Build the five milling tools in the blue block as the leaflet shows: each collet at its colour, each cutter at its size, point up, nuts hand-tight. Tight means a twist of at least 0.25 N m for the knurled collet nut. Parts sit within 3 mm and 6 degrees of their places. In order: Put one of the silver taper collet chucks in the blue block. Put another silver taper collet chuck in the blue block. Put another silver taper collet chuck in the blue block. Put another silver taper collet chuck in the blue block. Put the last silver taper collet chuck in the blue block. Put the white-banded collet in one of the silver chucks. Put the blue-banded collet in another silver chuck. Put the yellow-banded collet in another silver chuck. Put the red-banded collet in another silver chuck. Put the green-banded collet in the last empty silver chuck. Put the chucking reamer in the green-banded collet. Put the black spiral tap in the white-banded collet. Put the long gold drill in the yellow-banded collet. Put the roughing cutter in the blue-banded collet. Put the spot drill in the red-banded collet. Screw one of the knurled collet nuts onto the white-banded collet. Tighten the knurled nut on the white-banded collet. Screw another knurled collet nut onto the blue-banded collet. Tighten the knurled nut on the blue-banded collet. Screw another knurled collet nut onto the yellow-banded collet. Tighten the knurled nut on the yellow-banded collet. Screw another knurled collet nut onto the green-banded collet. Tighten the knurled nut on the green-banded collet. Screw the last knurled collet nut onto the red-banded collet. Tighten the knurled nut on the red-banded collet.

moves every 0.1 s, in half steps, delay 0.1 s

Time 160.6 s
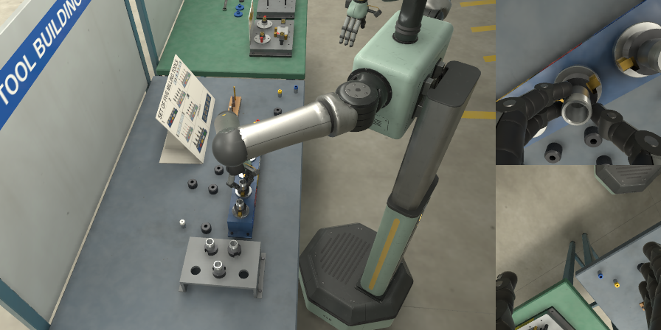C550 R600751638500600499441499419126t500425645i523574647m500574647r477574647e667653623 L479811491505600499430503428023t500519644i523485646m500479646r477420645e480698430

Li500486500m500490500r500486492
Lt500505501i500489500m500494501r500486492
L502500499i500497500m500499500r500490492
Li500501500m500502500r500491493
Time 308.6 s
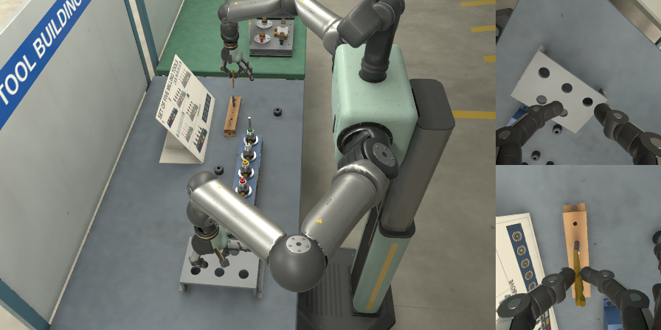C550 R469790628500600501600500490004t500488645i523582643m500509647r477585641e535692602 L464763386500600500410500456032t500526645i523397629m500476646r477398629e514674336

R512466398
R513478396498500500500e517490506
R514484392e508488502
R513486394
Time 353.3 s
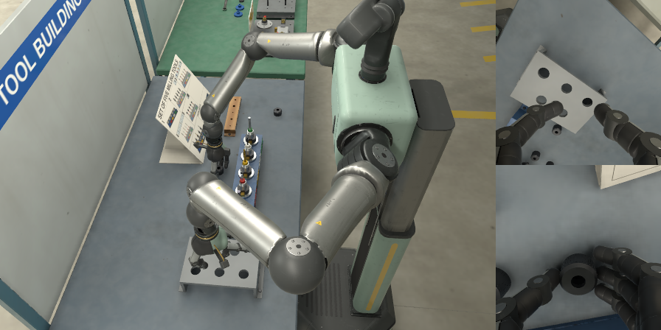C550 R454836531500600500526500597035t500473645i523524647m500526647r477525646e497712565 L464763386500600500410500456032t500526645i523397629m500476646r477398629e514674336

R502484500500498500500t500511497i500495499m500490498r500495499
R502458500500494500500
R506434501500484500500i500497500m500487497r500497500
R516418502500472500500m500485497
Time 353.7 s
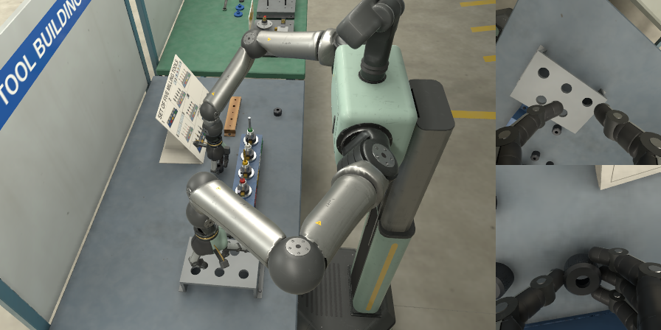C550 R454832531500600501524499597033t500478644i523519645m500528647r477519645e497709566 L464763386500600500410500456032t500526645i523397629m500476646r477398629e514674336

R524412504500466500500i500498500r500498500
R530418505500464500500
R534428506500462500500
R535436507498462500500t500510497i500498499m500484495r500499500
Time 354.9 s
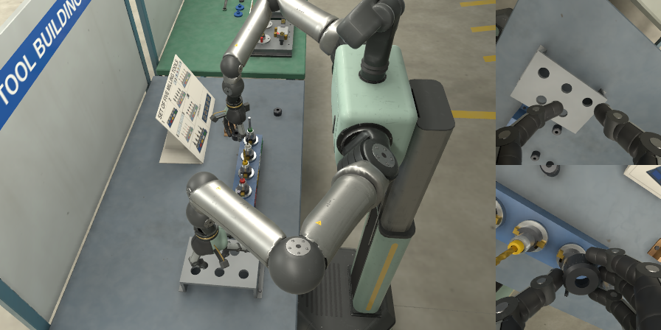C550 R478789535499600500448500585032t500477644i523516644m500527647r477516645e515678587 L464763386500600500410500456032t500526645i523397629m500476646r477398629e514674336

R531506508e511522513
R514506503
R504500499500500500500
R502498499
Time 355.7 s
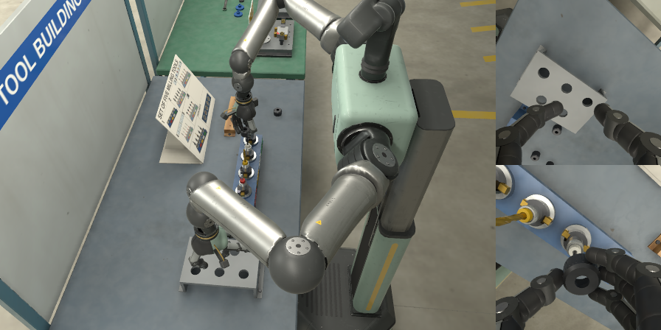C550 R485787537500600500441500581032t500477644i523516644m500527647r477516645e519679591 L464763386500600500410500456032t500526645i523397629m500476646r477398629e514674336

R510544492
R505538497
R504522499
hold
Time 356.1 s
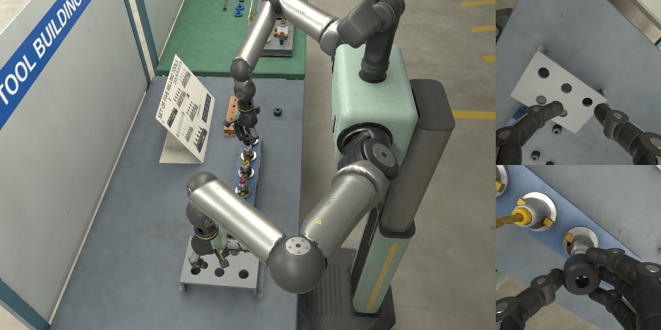C550 R486796535501600500441500581032t500477644i523516644m500527647r477516645e516684590 L464763386500600500410500456032t500526645i523397629m500476646r477398629e514674336

R504498501
hold
R502500500
R500512500
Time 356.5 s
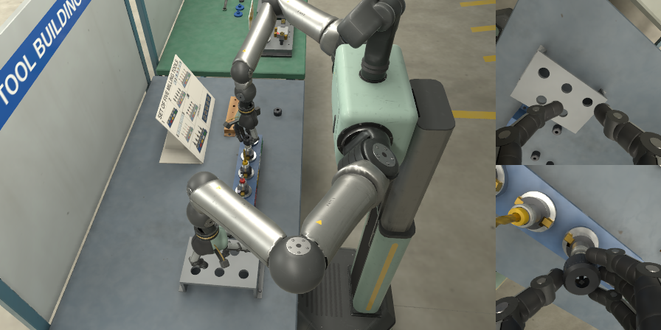C550 R486797535500600500441500581032t500477644i523516644m500527647r477516645e516685590 L464763386500600500410500456032t500526645i523397629m500476646r477398629e514674336

R500522500
R502524500
R503522503
R503518503t500510498i500500501m500484495
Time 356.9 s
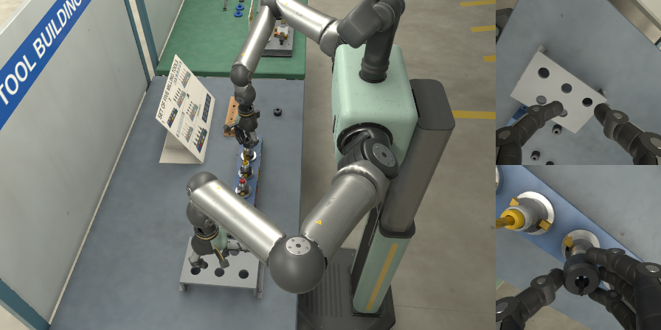C550 R486801535500600500441500580032t500477644i523516644m500527647r477516645e515687589 L464763386500600500410500456032t500526645i523397629m500476646r477398629e514674336

R504514501500504502500
R502508500500522500500e501522502
R502502500500546500500e505528505
R504500501500574500500
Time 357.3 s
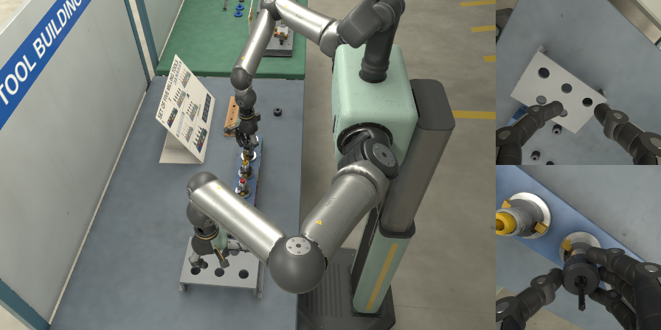C550 R486804535500600500450500587032t500476645i523517645m500526647r477516645e515692590 L464763386500600500410500456032t500526645i523397629m500476646r477398629e514674336

R503500503500596500500
R503502503498606500500
R503500503498606500500e504514501
R506500501500606498500
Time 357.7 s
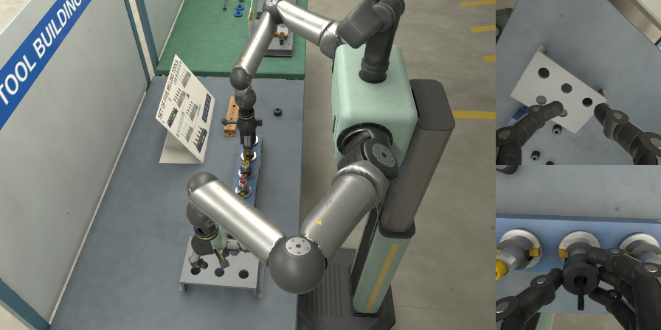C550 R486804535499600500518500598032t500476645i523517645m500526646r477516645e517695591 L464763386500600500410500456032t500526645i523397629m500476646r477398629e514674336

R506502501500608498500
R506502501498606500500i500499499m500486496e502510500
R506500501498606500500
R506500501500606500500
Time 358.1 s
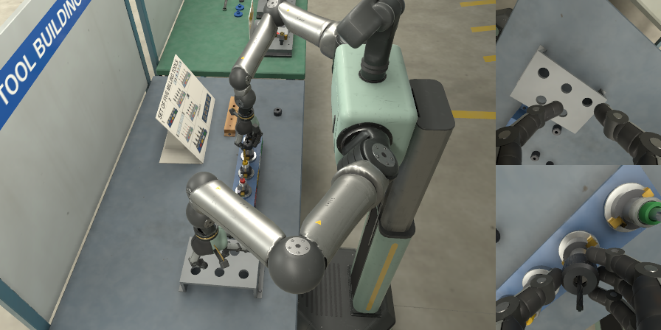C550 R485804535500600500577500564032t500476645i523516645m500526646r477516645e517697592 L464763386500600500410500456032t500526645i523397629m500476646r477398629e514674336

R506502501500608498500
R506502499499608498500e499508498
R506500499498608500500e500500500
R508502500498604500500
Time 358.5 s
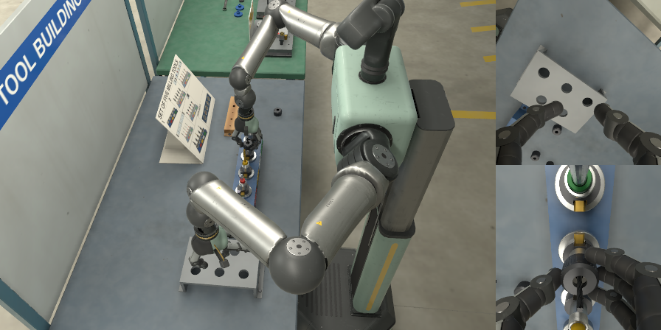C550 R485804535500600500598500479032t500476645i523516645m500526646r477516645e518699592 L464763386500600500410500456032t500526645i523397629m500476646r477398629e514674336

R508502500499604498500
R506500499499606498500e497510495
R506502499500606498500
R507502498498606500500
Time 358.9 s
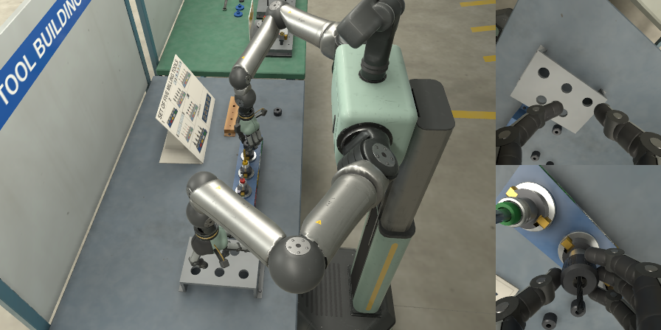C550 R486804535500600500562500422032t500476645i523516645m500526646r477516645e519700593 L464763386500600500410500456032t500526645i523397629m500476646r477398629e514674336

R507500498498606500500
R507500498498606500500e500512498
R505502497498606500500
R504500499498608500500
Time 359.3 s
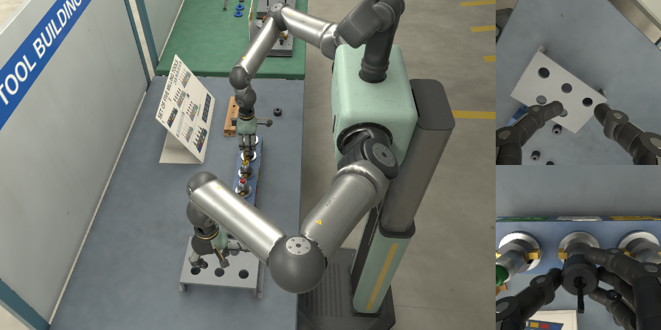C550 R486804535499600500488500401032t500476645i523516644m500526646r477516645e520703593 L464763386500600500410500456032t500526645i523397629m500476646r477398629e514674336

R504500499498608500500e499510496
R502500499498604500500
R502500499498604500500
R502500499498608500500e499506498
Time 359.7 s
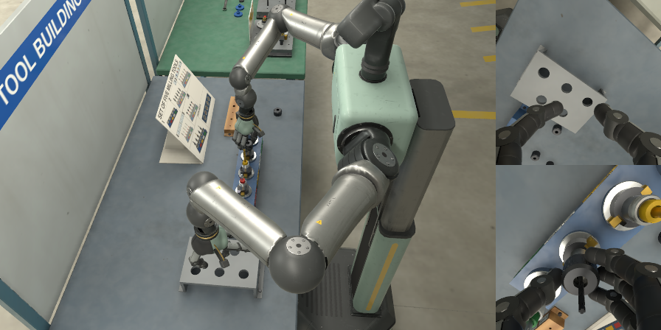C550 R486804535500600500421500439032t500476645i523516645m500526646r477516645e521705594 L464763386500600500410500456032t500526645i523397629m500476646r477398629e514674336

R502500499500602500500
R502500500500584500500
R502500500500560500500
R502500500500534500500
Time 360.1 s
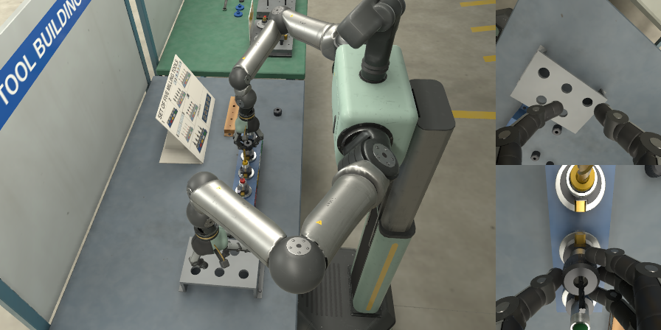C550 R486804535500600500400500507032t500476645i523516645m500526646r477516645e521706594 L464763386500600500410500456032t500526645i523397629m500476646r477398629e514674336

hold
hold
Rt500508497m500489497
R501502502500496500500t500503499m500496499
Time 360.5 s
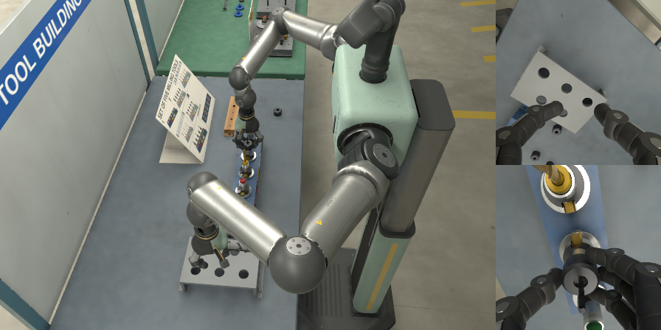C550 R486804535500600500403500522032t500476645i523516645m500526646r477516645e521707593 L464763386500600500410500456032t500526645i523397629m500476646r477398629e514674336

R501500502500482500500t500499500m500501500
R501500502500464502500i500501500r500501500
R502500500500438502500t500499500i500502500m500501500r500502500
R502500500500418500500t500499500m500501500e493490496
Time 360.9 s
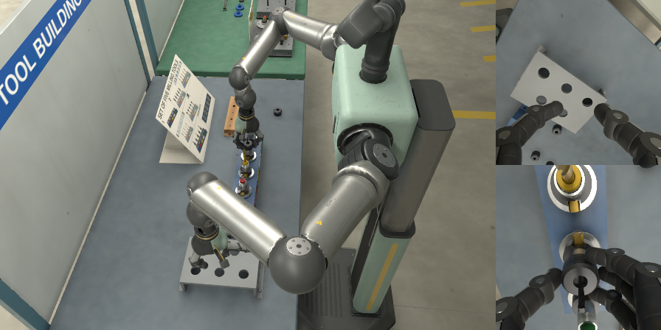C550 R486804535500600500400500509035t500475645i523516645m500528646r477516645e522707594 L464763386500600500410500456032t500526645i523397629m500476646r477398629e514674336

R502500500500402500500t500497500i500503500m500503500r500504500
R502498500500394500500t500493500i500509501m500506500r500509501
R502498499502388500500t500493499i500511501m500506500r500511501
R502498499501388502500i500510501m500504500r500510501e493490496
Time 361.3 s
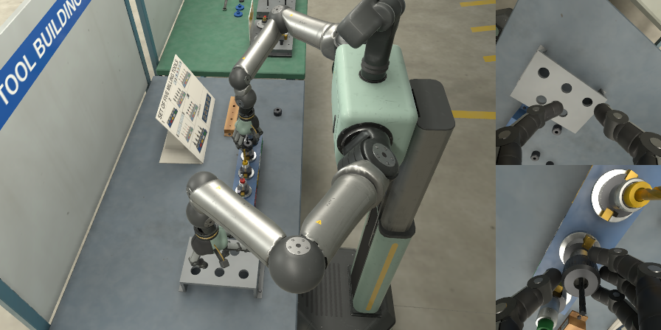C550 R486805535500600500419500442041t500472645i523520645m500531647r477520645e521705594 L464763386500600500410500456032t500526645i523397629m500476646r477398629e514674336

R502498500500390500500t500498500i500507501m500501500r500506501
R502498500500388500500m500499500e493486496
R502500500500388500500m500498500r500502501
R502500499500390500500m500497500
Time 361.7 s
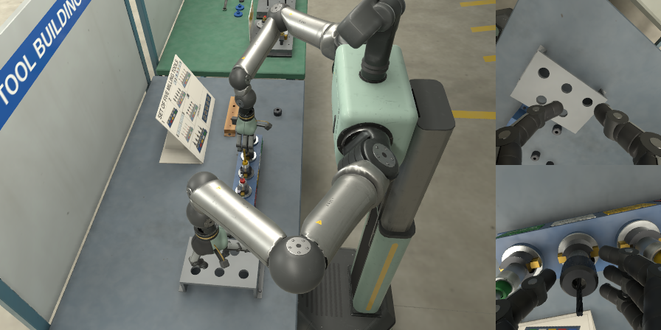C550 R486805535500600500499500400049t500467645i523530646m500534647r477530646e520702593 L464763386500600500410500456032t500526645i523397629m500476646r477398629e514674336

R502498500502390500500
R502498500501388502500e491488494
R502500499500390502500
R502498499500390500500
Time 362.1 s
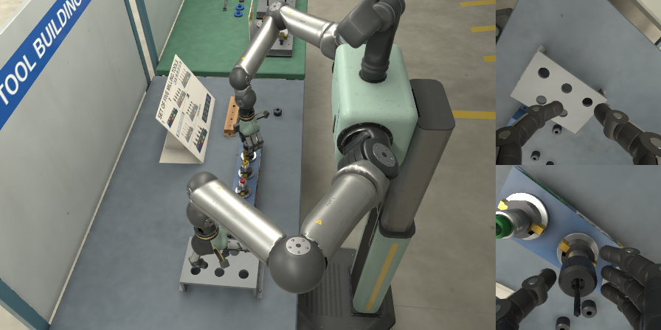C550 R486805535500600500566500425047t500467645i523530646m500532647r477531647e519701593 L464763386500600500410500456032t500526645i523397629m500476646r477398629e514674336

R502498500500388500500e491486494
R502498500500390500500
R502498500501388502500
R502500500501390502500
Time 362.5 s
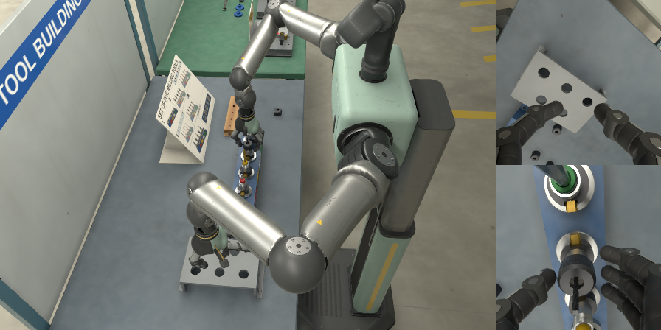C550 R486805535500600500600500498046t500467645i523530646m500531647r477531647e518698592 L464763386500600500410500456032t500526645i523397629m500476646r477398629e514674336

R502498500500388500500e491484494
R502498500500388500500
R500498500500388502500
R502500500502388500500
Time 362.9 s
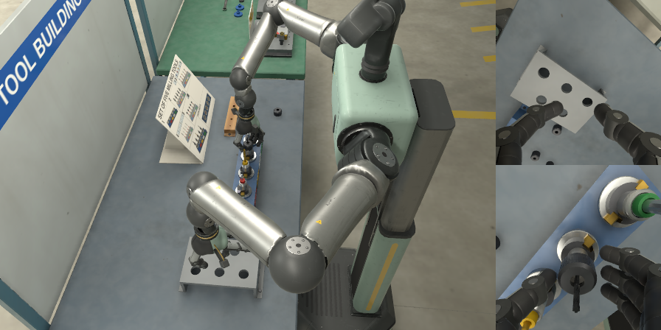C550 R486805535500600500561500579046t500467645i523531646m500531647r477531647e517695591 L464763386500600500410500456032t500526645i523397629m500476646r477398629e513674336

R502500499502388500500e490482491
R502498499500388500500
R502498500500388500500
R502498500500394502500
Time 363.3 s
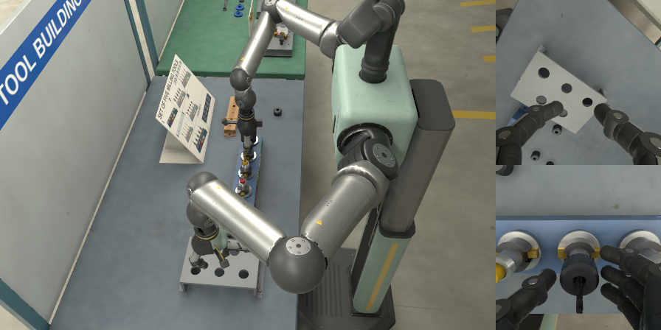C550 R486805535500600500481500598046t500467645i523531646m500531647r477531647e515692590 L464763386500600500410500456032t500526645i523397629m500476646r477398629e514674336

R504500501500414502500
R502498500500436500500e493488494
R502498500500466500500
hold
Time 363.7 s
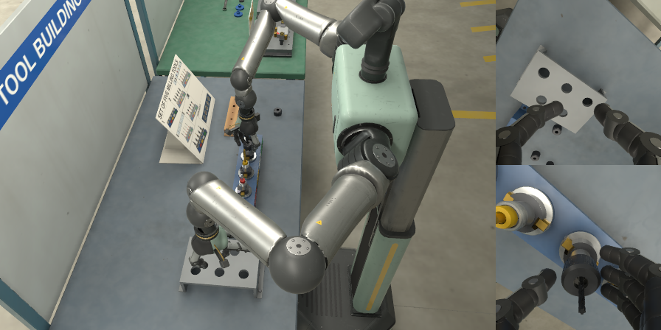C550 R486805535500600500433500574046t500467645i523531646m500531647r477531647e514690589 L464763386500600500410500456032t500526645i523397629m500476646r477398629e514674336

hold
hold
Rt500502500i500499500m500498500r500498500
R501500502500502500500t500506500i500495500m500495500r500494500
R501500502500506500500i500492501m500492500
